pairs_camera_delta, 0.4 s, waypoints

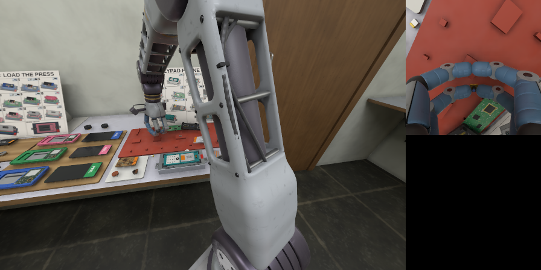R -207 -7 607, -7 86 51, -71 -40 58, 0, tips 18 -8 130, 18 6 130, -18 11 131, -18 -11 131. Base. Head -41 34. Camera 368, 0 -83 -56

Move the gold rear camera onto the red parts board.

position x=-12 y=+25 z=-8 rotation rx=-0.2 ry=-0.1 rz=+0.1 grip=+1 thumb thumb_x=+0 thumb_y=+1 thumb_z=-1 index index_x=+0 index_y=-2 index_z=-1 middle middle_x=+0 middle_y=-5 middle_z=-2 ring ring_x=+0 ring_y=+5 ring_z=-2 | base forward=+0 left=+0 turn_left=+0.0
